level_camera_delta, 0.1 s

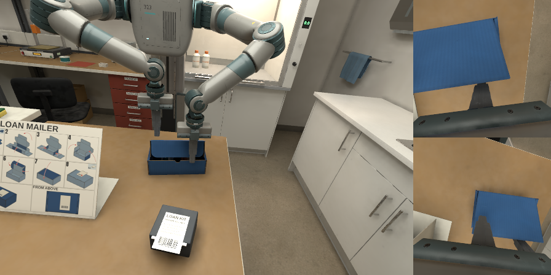R -169 437 721, 0 100 -1, 99 0 12, 0. L -12 517 661, 0 100 0, 99 0 12, 0. Base. Camera 1388, 5 52 85, 100 -9 0

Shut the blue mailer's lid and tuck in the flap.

R503517485502500500501 L500503501500500500500 B500500500
